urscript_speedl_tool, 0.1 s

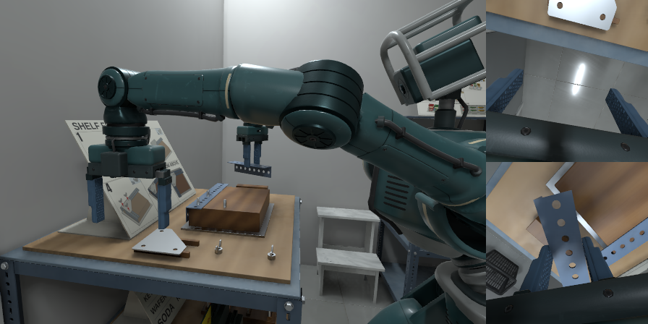R 33 140 931, 0 100 0, -65 0 -76, 40. L -185 165 454, 0 100 0, 98 0 -19, 110. Base. Camera 1133, 0 15 99, 100 -2 0

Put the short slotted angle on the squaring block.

speedl(in_tool([0.071, 0.125, -0.003, 0.02, 0.01, 1.87]), a=5) # right
rq_move(189) # right
speedl(in_tool([0.000, 0.000, 0.000, 0.00, 0.00, 0.00]), a=5) # left
rq_move(0) # left
set_base([0.000, 0.000, 0.00])
